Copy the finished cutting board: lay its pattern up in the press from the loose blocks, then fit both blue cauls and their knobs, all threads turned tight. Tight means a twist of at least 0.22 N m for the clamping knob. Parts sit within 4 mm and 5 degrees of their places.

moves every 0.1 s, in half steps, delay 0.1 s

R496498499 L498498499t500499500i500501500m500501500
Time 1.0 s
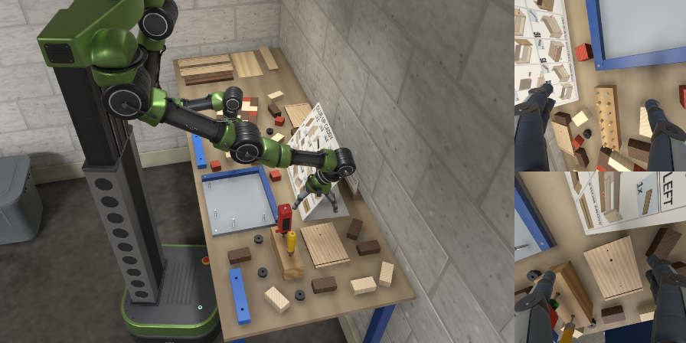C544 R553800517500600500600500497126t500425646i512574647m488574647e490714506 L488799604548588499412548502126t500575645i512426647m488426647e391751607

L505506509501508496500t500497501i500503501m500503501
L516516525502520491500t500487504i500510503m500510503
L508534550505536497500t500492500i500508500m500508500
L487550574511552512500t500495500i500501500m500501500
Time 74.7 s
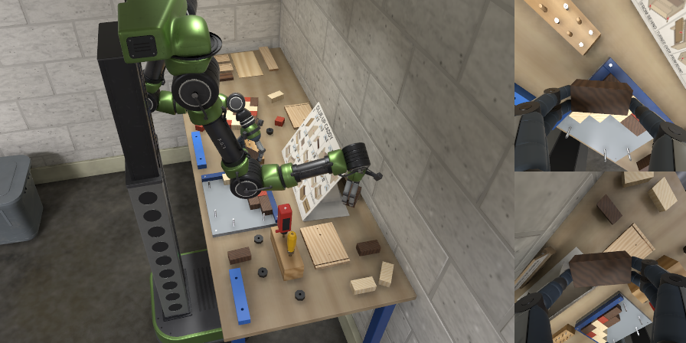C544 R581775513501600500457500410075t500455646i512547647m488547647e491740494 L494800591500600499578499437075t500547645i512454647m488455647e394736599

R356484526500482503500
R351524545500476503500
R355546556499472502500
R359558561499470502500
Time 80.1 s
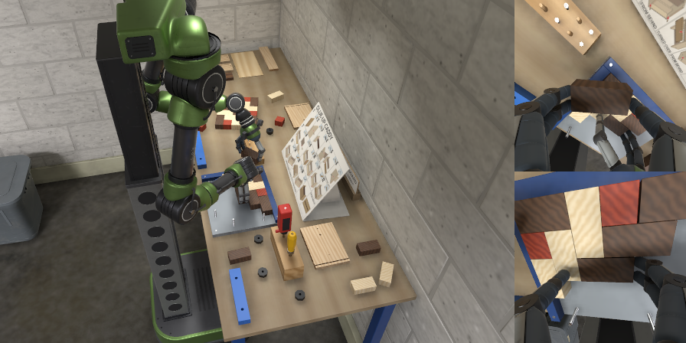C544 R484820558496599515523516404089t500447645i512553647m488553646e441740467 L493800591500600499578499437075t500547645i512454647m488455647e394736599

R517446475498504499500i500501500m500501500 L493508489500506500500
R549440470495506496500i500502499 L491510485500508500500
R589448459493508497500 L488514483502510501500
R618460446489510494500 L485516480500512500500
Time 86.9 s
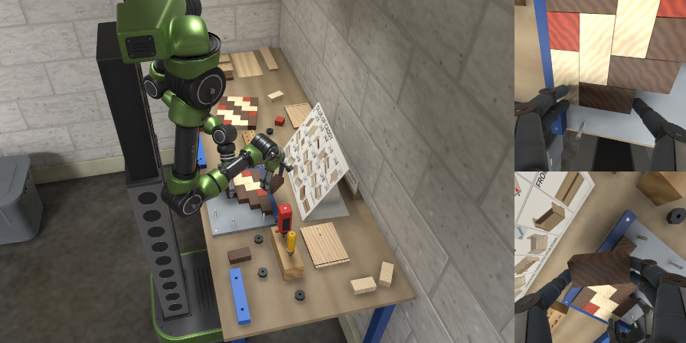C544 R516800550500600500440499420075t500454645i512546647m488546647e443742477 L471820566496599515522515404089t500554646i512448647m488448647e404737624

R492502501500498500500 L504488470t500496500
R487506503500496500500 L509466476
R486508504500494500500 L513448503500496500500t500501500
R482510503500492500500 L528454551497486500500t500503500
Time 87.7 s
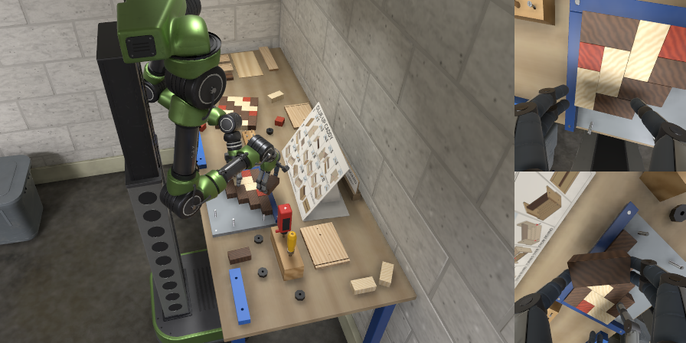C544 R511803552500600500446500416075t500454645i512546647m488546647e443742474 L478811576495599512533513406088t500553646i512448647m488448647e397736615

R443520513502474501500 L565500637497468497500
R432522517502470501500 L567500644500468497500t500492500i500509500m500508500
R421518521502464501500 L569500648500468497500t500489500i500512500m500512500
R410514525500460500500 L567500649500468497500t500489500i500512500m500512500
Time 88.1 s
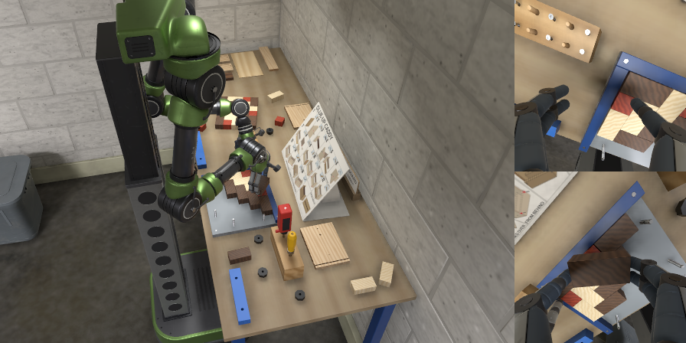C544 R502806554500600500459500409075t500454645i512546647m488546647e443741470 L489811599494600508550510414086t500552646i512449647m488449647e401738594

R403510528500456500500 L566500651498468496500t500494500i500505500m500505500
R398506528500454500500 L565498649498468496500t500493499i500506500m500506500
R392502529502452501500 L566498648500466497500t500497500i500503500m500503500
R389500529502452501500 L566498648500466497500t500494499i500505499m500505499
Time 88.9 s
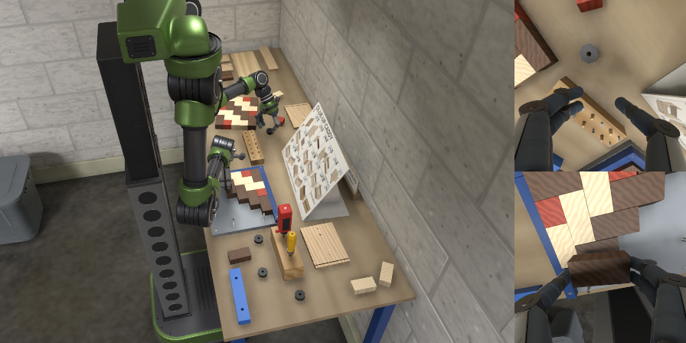C544 R466809564501600500513500401075t500454645i512546647m488546647e456740462 L514811652496600502581504441042t500528644i512469645m488469646e438745604

R478514505 L561496641499468494500
L553504622501472496500t500502500i500499500m500499500
L541516592501478496500
L525522556501486498500
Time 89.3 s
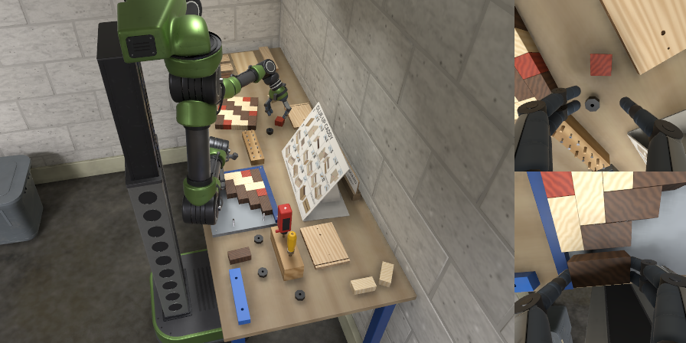C544 R460812566500600500522500402075t500454645i512546647m488546647e458740464 L525812677499600500591501458056t500537646i512464647m488464647e453741621

L510514526
hold
hold
L498498496501500498500
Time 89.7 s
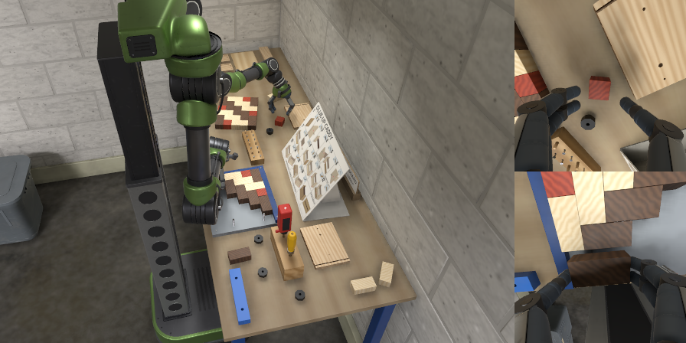C544 R460812566500600500522500402075t500454645i512546647m488546647e458740464 L529815685499600500593501463056t500537646i512464647m488464647e458738628

hold
hold
hold
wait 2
L498496496
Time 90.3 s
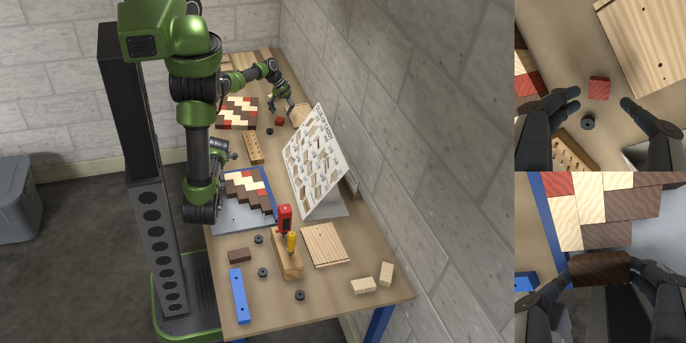C544 R460812566500600500522500402075t500454645i512546647m488546647e458740464 L529815685500600500593500463056t500537646i512464647m488464647e458738627

hold
hold
hold
R500522497501500498500 L499526502t500496500i500504500m500504500
R500542497503500497500 L499554504t500494499m500505499
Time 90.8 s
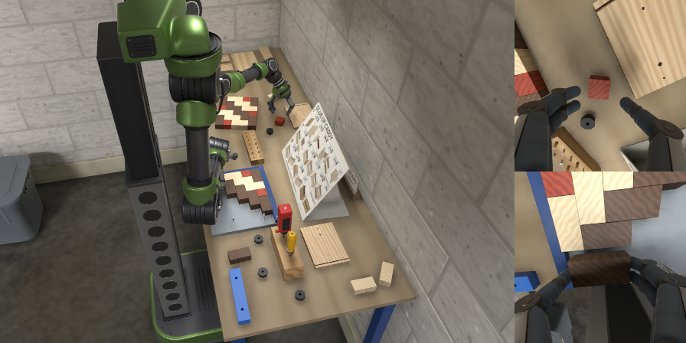C544 R460812566500600500522500402075t500454645i512546647m488546647e458740464 L529815685500600500593500463056t500537646i512464647m488464647e458738627

R500554497 L497564503t500497500i500503500m500503500
R501546498 L497552503t500495500i500505500m500505500
R500534497 L497534500t500496500i500505500m500505500
R500520497t500507500i500494500m500494500 L498518499t500495500i500505500m500505500
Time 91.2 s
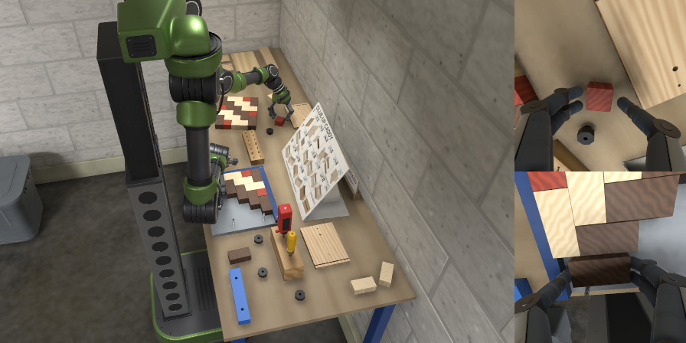C544 R461820566501600501522501402075t500454645i512546647m488546647e459741465 L529825685500600500593500463047t500533645i512468647m488468647e460736631

Rt500502500i500498500m500498500 Lt500495500i500505500m500505500
R498500496503500500500t500499500i500501500m500501500 Lt500495499i500504499m500504499
R498488496517500504500t500498500i500502500m500502500 L500496497t500487496i500510497m500510497
R497480497529498508500t500497500i500504500m500504500 L498490499t500479492i500516495m500516495
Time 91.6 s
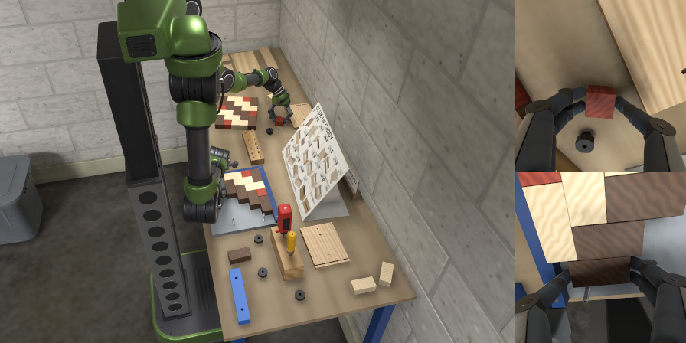C544 R461823566501600501522501402077t500453645i512547647m488547647e459741466 L529827686500600500593500463037t500528645i512473647m488473647e461736632

R495482509526498506500t500496500i500504500m500505500 L500466497500502500500t500481493
R496488525t500495500i500504500 L495436491500504500500t500482494
R494496533 L484414462500518500500t500483495
R495498532 L469410427503534500500i500515496m500515496
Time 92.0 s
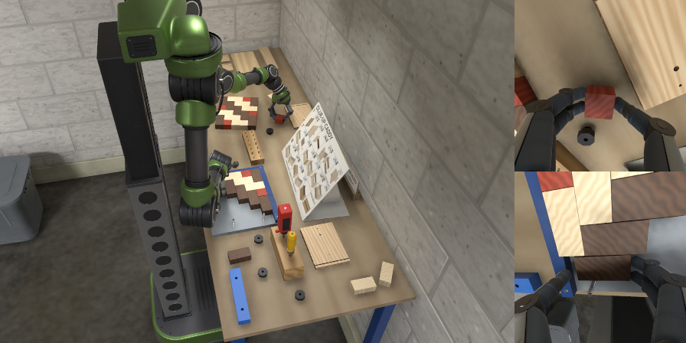C544 R460820568498599515523515404085t500448645i512551647m488551647e457739461 L529822685500600500593500462034t500525644i512474646m488474646e460737630

R496500525i500501500 L454432388503552500500t500484495
R495498519 L444456365504562501500
R495500509 L438480350503568500500
L438492347503570500500
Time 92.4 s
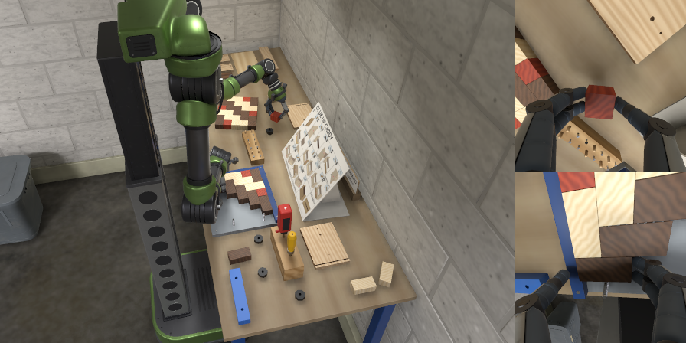C544 R460820573498599515523515404089t500447645i512553647m488552647e458741465 L522809669501600503579501439034t500525644i512474646m488474646e449743615

R499498502 L438498347503572500500
Ri500498500 L438496347503572500500
L437492349501572498500
Rm500498500 L437484349500570500500
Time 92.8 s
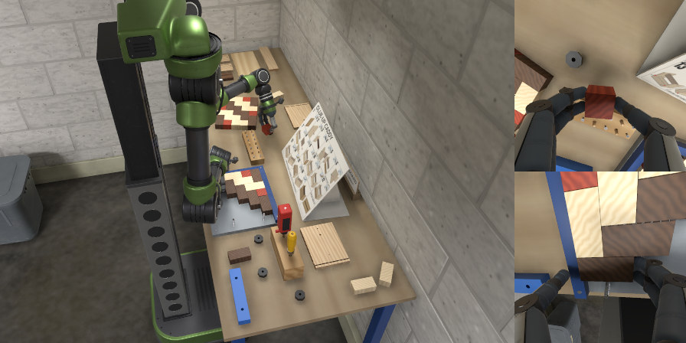C544 R460820573498599515523515404090t500447645i512554647m488554647e458741466 L511808642503600505546503411034t500525644i512474646m488474646e435745600

Ri500497500 L439476353501570498500t500485496i500514497m500514497
Rm500497500 L442470361501566498500
L451470386500556497500
Ri500497500 L461474412498542499500i500513496m500513496
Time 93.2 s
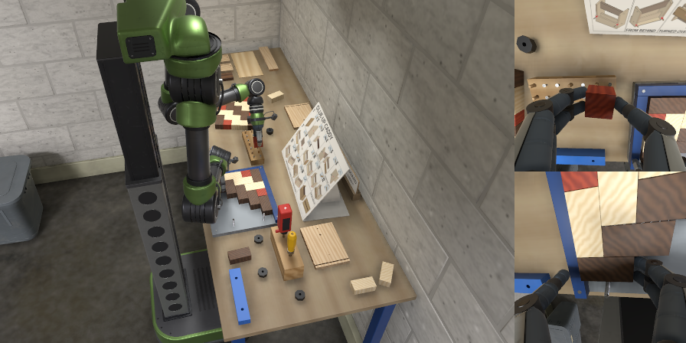C544 R460820573498599515523515404090t500447645i512554646m488554647e458741466 L501804616506600506505505400034t500526644i512474646m488475646e419743593

Rm500497500 L477484448497526500500t500486496i500511497m500512497
Ri500497500 L489494476497512500500t500487496m500511497
Lt500488497i500510497m500510497
R499500502i500496500
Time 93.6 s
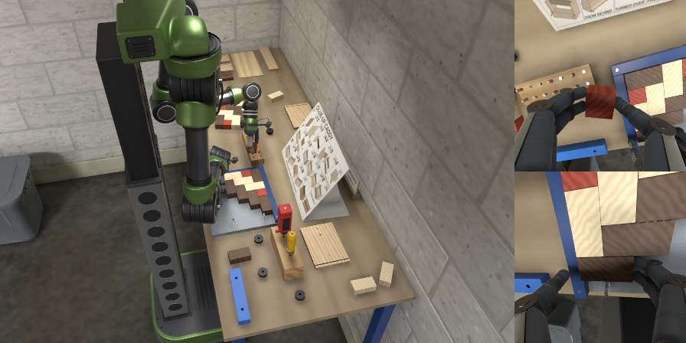C544 R460820573498599515523515404089t500447645i512553646m488553646e458741466 L496801604507600504486505401034t500526645i512475646m488475646e412742593

hold
Ri500496501m500496500
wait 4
L500500503
Ri500496500m500496501
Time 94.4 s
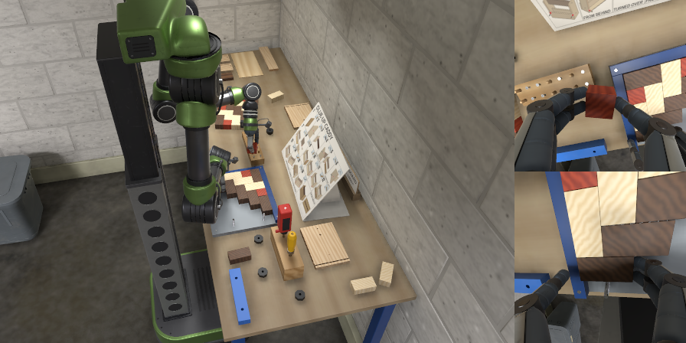C544 R460820573498599515523515404089t500447645i512553647m488553646e458741466 L496801604508600503486504401035t500526645i512475646m488475646e412742593

hold
hold
R503496484 L496500499
R505488468i500496500 L495502496500502500500
R513466464 L492502494500504500500
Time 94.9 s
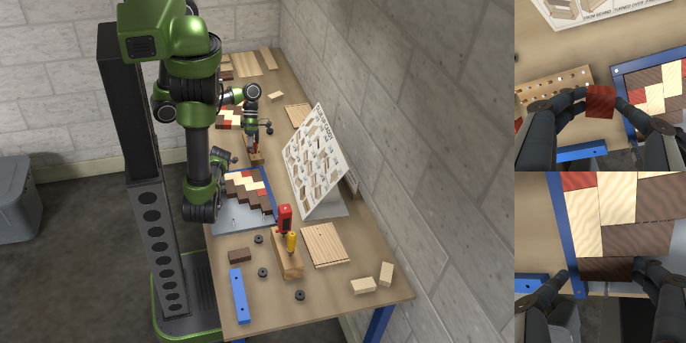C544 R460820573498599515523515404088t500446645i512552647m488552647e458741466 L496801604508600503486504401035t500526645i512475646m488475646e412742593

R527446470499498502500i500501500m500502500 L492504491500508500500
R560436466499492502500i500503500 L490506487500510500500
R596438454497486500500 L487508484499510502500
R622450444496480502500 L485508483499512502500
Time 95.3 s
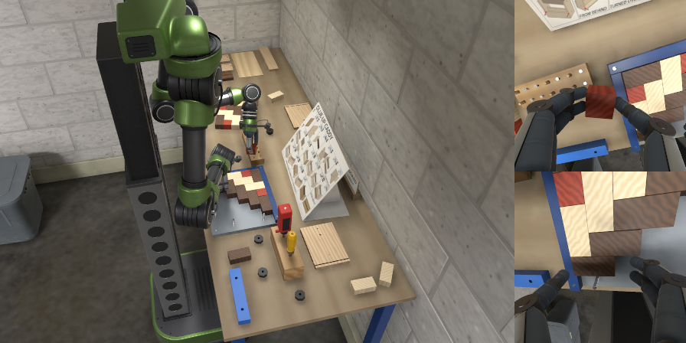C544 R465812567497599515524515404087t500446645i512550647m488551647e453739460 L495802603508600503482504402035t500526645i512475646m488475646e411742593

R630460440494476501500 L482510481499514502500
R637468438494472498500 L477512471499520502500
R641474436493466497500 L470516461499526502500
R644478433490456490500 L463518450500534503500
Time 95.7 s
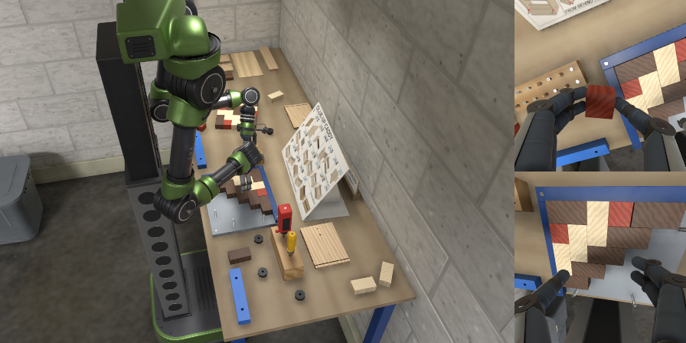C544 R487804556495599512537514408088t500446645i512552647m488552647e439740470 L491804599507600502473504404035t500526645i512475646m488475646e409741594

R644480433488448483500 L457520442500540503500
R642480432486444473500 L450516434500546503500
R642480432485442465500t500504500i500497500m500498499 L445512428497550503500
R641484434484444456500t500512500i500488500m500490499 L437508421499554504500
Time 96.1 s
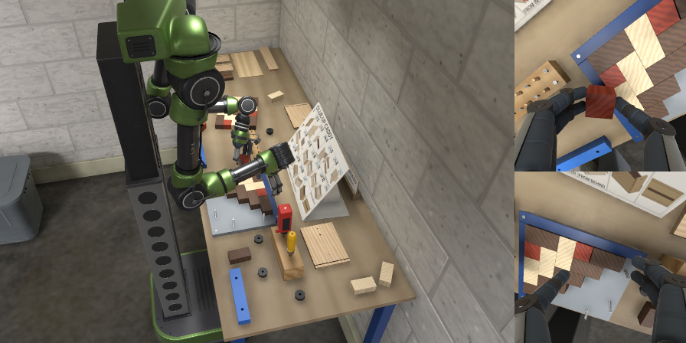C544 R513800544501600507563505423088t500446645i512552647m488552647e447744486 L484807589506600501451503413035t500526645i512475646m488475646e404740598

R641486434482446449500t500512500i500488500m500489500 L434506416499558504500
R634490429479442447500t500512500i500488500m500488500 L431502411499560504500
R630492418473438447500t500506500i500496500m500495500 L429500407499564504500
R625494408466428452500t500502500i500498500 L426500404501566506500
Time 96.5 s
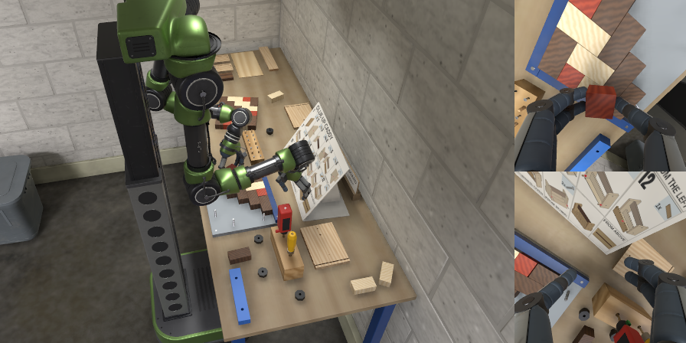C544 R539797532528596503583477449065t500458645i512541647m488541647e457745492 L473808575503600499424502435035t500526645i512475646m488475646e403739610

R619494400457422461500t500505500i500496500m500496500 L427502405501564506500
R599496392450414473500t500515497i500488498m500488498 L440512421500552503500
R579502386446408487500t500503500i500498500m500498500 L458522443500538503500
R561512380446406503500t500497500m500501500 L477520468499520502500
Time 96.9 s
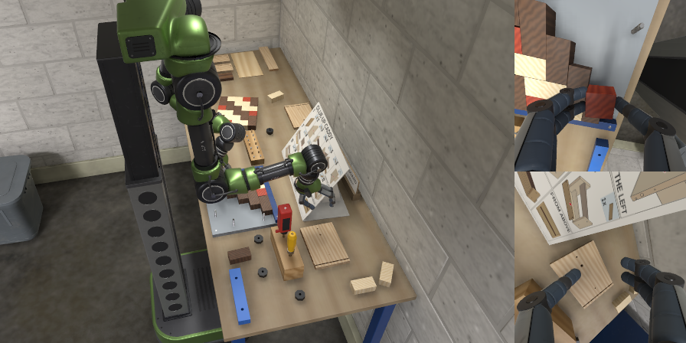C544 R560796515550587502587450499052t500466645i512535646m488535646e464745494 L460809559501600500405501469035t500526645i512475646m488475646e412740620

R549520375449406515500i500504501m500504501
R549526372454404519500 L495502496499502502500
R557528369458400520500
R567532366461396520500 L498500499499500502500
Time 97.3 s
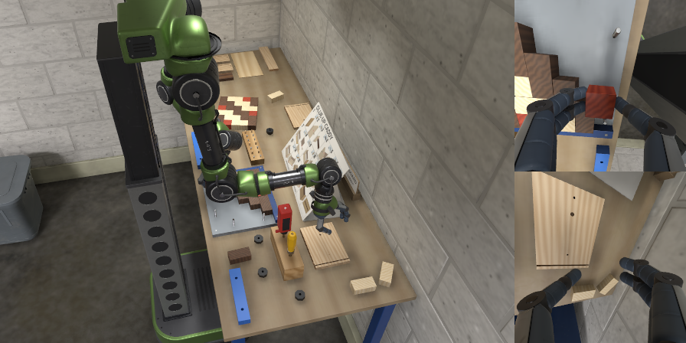C544 R570799493543590505571463560055t500464645i512536647m488536646e473744494 L458812555500600500403500478035t500526645i512475646m488475646e416741620

R573534364463394517500
R575540365464394512500
R570544371464398507500
R556550399470418502500
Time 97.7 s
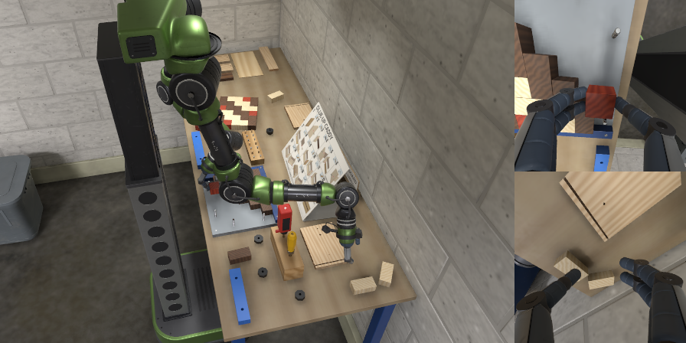C544 R583806469528596509520485597055t500463645i512536647m488536647e485742490 L458812555500600499403499478035t500526645i512475646m488475646e416741620

R538554430478442498500
R520540465487468497500
hold
R503504500
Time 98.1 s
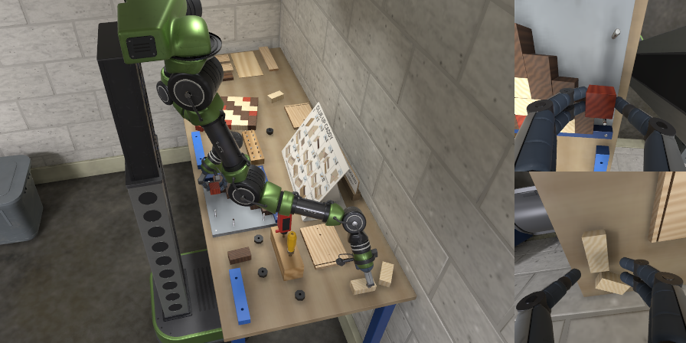C544 R590815454523597506480498598055t500463645i512536647m488536647e492739486 L458812554500600500403500478035t500526645i512475646m488475646e416741620

hold
hold
hold
hold
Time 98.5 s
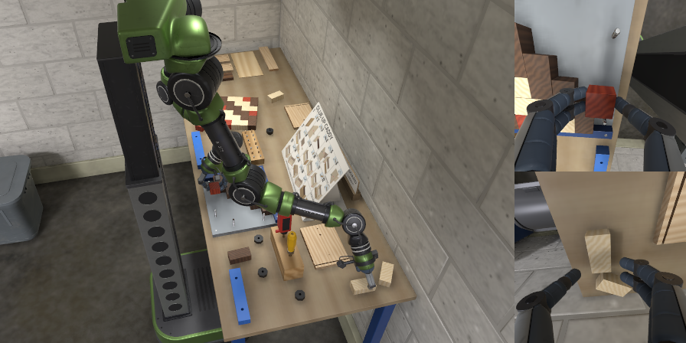C544 R591816454524597505479500598055t500463645i512536647m488536647e492739486 L458812555500600499403500478035t500526645i512475646m488475646e416741620

R497524500t500503500i500497500m500497500 L500520500504500498500
R497550500 L502542501
R497562500t500512498i500490498m500490498 L502552501504500498500
R497552500500500500500t500505500i500495500m500495500 L499546502
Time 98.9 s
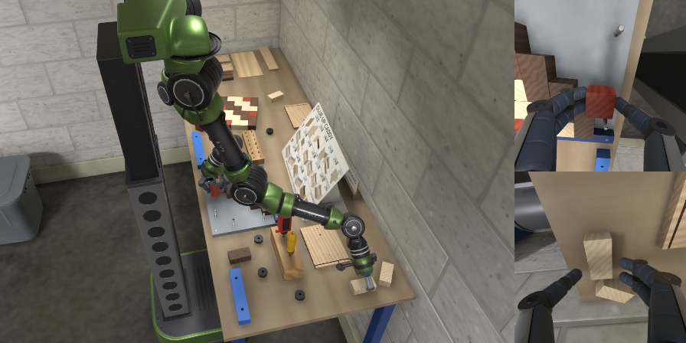C544 R591821454524597505479500598050t500466645i512533647m488534647e493739486 L458816555500600501403501478035t500526645i512475646m488475646e417741619

R497534500t500504500i500495500m500496500 L497534503
R497518500t500502501i500496501m500497501 L496520502t500491498i500507498m500508498
Rt500503501m500496500 Lt500497499i500502499m500503499
R496498502t500501500i500499500m500499500 L497500500501500496500t500501500i500499500m500499500
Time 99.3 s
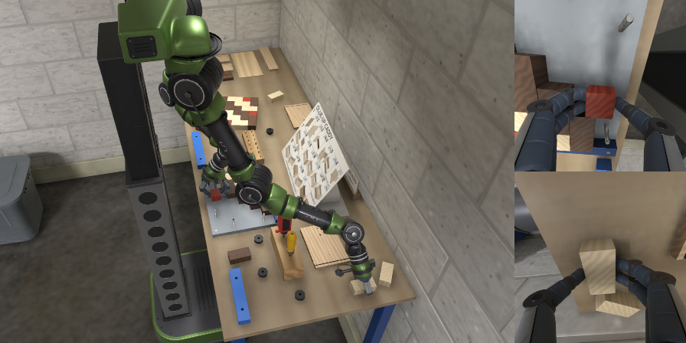C544 R591828453524597505479500598038t500472645i512527647m488528646e497737485 L458822555500600502403501478035t500527645i512474646m488475646e418742618

Rt500510497i500492498m500492498 L494490501507500472500t500502500i500498500m500498500
R497490500t500520493i500484495m500485496 L493482502512500453500t500503500i500497500m500497500
R499462502500502500500t500521492i500483494m500484495 L505482507509500456500t500504500i500496500m500496500
R495432509499510502500t500520493i500483495m500484495 L521488512t500505500i500495500m500495500
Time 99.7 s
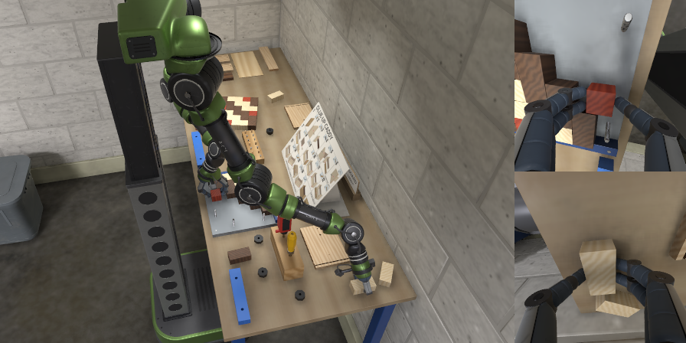C544 R591827453524597505479500598034t500475644i512526646m488526646e497737485 L458821555518598507404519478041t500529645i512472646m488472646e419741623

R485414532499538504500t500518495m500485496 L529496515t500503500
R472416560498572509500t500517495i500484496 L527498514i500498500
R463434578500600513500t500516495i500485496m500486496 L524500512
R462456585502612514500i500486496 L520500511
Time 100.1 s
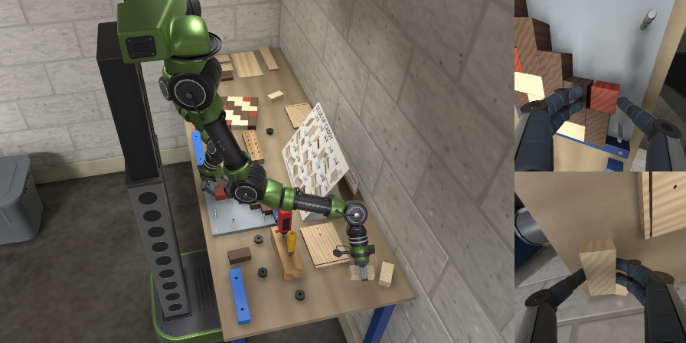C544 R588813460521598499507500600034t500475644i512526646m488526646e493739488 L463820557524597508406525478048t500533645i512468646m488468646e418740625

R465476588506616512500t500515496m500487497
R475490588511616509500t500514496i500487497m500488497
R498500586519614495500 L500500500
R518508583525612482500t500514496 L500500500t500498501
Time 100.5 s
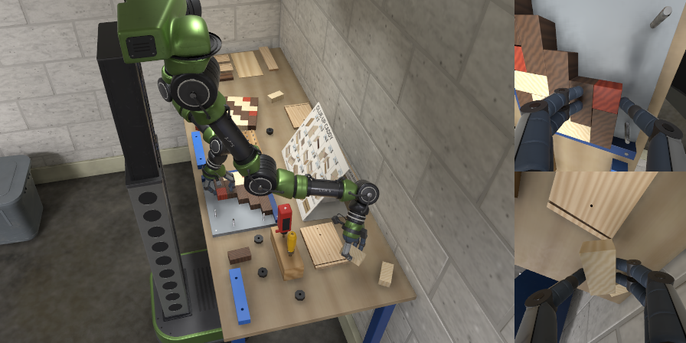C544 R582809475512599491570497571034t500475645i512526646m488526646e502735493 L465820558524597507406525478051t500535645i512468646m488468646e417740624

R519512575530612475500t500513496m500489497
R509510569532612477500i500488497 Lt500497500
R488506562533612485500 Lt500496500
R467500561535614495500t500512497
